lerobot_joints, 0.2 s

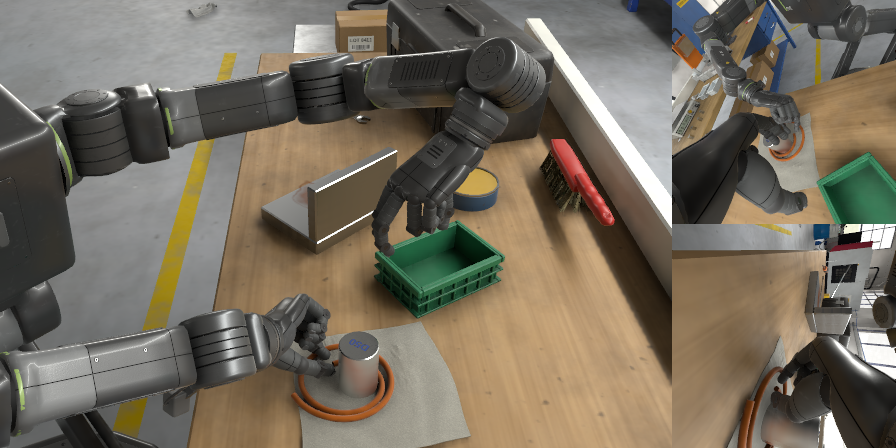R joints 107 -6 -110 78 -33 24 67, 442 276 836, 42 57 -71, -81 59 0, 4, tips 15 33 124, 16 60 125, 6 44 74, -10 40 66, -21 39 60. L joints 105 64 -74 67 123 -114 -88, 464 421 973, 0 0 -100, 27 96 0, 75, tips 15 -2 124, 24 -92 126, 6 -92 125, -10 -40 66, -21 -39 60. Torso joints 176. Camera 886 -175 1503, -56 59 -58, 73 68 0
{"right_j1.pos": 107.1, "right_j2.pos": -5.9, "right_j3.pos": -110.3, "right_j4.pos": 77.7, "right_j5.pos": -33.1, "right_j6.pos": 23.8, "right_j7.pos": 66.8, "right_grip.pos": 4, "right_thumb_x.pos": 15.3, "right_thumb_y.pos": 33.2, "right_thumb_z.pos": 124.0, "right_index_x.pos": 15.8, "right_index_y.pos": 60.4, "right_index_z.pos": 125.1, "right_middle_x.pos": 6.2, "right_middle_y.pos": 43.8, "right_middle_z.pos": 74.5, "right_ring_x.pos": -9.8, "right_ring_y.pos": 40.1, "right_ring_z.pos": 66.2, "right_little_x.pos": -21.5, "right_little_y.pos": 38.7, "right_little_z.pos": 59.9, "left_j1.pos": 105.2, "left_j2.pos": 63.7, "left_j3.pos": -73.6, "left_j4.pos": 67.3, "left_j5.pos": 123.5, "left_j6.pos": -114.0, "left_j7.pos": -87.6, "left_grip.pos": 78, "left_thumb_x.pos": 15.4, "left_thumb_y.pos": -2.0, "left_thumb_z.pos": 124.1, "left_index_x.pos": 23.7, "left_index_y.pos": -91.6, "left_index_z.pos": 125.5, "left_middle_x.pos": 6.4, "left_middle_y.pos": -92.0, "left_middle_z.pos": 125.2, "left_ring_x.pos": -10.2, "left_ring_y.pos": -39.7, "left_ring_z.pos": 65.8, "left_little_x.pos": -21.4, "left_little_y.pos": -39.2, "left_little_z.pos": 59.6, "t1.pos": 176.3}

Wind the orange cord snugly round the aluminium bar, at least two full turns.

{"right_j1.pos": 105.7, "right_j2.pos": -7.0, "right_j3.pos": -109.2, "right_j4.pos": 75.8, "right_j5.pos": -35.5, "right_j6.pos": 24.8, "right_j7.pos": 68.2, "right_grip.pos": 4, "right_thumb_x.pos": 15.3, "right_thumb_y.pos": 32.9, "right_thumb_z.pos": 124.1, "right_index_x.pos": 15.7, "right_index_y.pos": 60.9, "right_index_z.pos": 125.2, "right_middle_x.pos": 6.1, "right_middle_y.pos": 43.0, "right_middle_z.pos": 74.4, "right_ring_x.pos": -9.8, "right_ring_y.pos": 39.5, "right_ring_z.pos": 65.9, "right_little_x.pos": -20.9, "right_little_y.pos": 38.9, "right_little_z.pos": 59.3, "left_j1.pos": 105.3, "left_j2.pos": 63.7, "left_j3.pos": -73.6, "left_j4.pos": 67.3, "left_j5.pos": 123.5, "left_j6.pos": -114.1, "left_j7.pos": -87.5, "left_grip.pos": 78, "left_thumb_x.pos": 15.6, "left_thumb_y.pos": -2.3, "left_thumb_z.pos": 124.1, "left_index_x.pos": 23.7, "left_index_y.pos": -91.8, "left_index_z.pos": 125.5, "left_middle_x.pos": 6.4, "left_middle_y.pos": -91.9, "left_middle_z.pos": 125.2, "left_ring_x.pos": -10.3, "left_ring_y.pos": -39.7, "left_ring_z.pos": 65.8, "left_little_x.pos": -20.8, "left_little_y.pos": -38.8, "left_little_z.pos": 58.9, "t1.pos": 175.9}
